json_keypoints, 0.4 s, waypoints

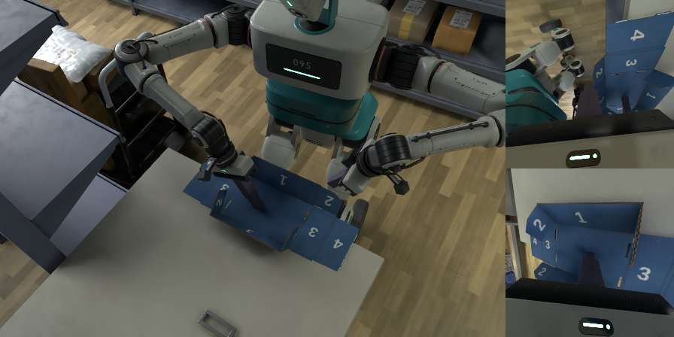R 429 -8 857, 6 47 -88, -12 -87 -48, 0. L 324 166 921, -12 -46 -88, 99 -12 -7, 0. Base. Camera 946 321 1879, -49 -31 -81, -44 89 -8
{"right": {"points": [422.3, -64.5, 963.0, 430.5, 0.8, 862.2, 428.1, -16.7, 852.7]}, "left": {"points": [338.0, 221.2, 1026.7, 333.9, 164.5, 920.6, 314.1, 166.8, 922.0]}, "base": [0.0, 0.0, 0.000]}

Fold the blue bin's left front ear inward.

{"right": {"points": [422.8, -63.3, 959.6, 431.3, -0.2, 857.4, 428.9, -17.9, 848.2]}, "left": {"points": [365.2, 236.7, 992.2, 368.1, 179.7, 886.2, 348.0, 182.4, 886.1]}, "base": [-0.5, 0.0, 0.000]}
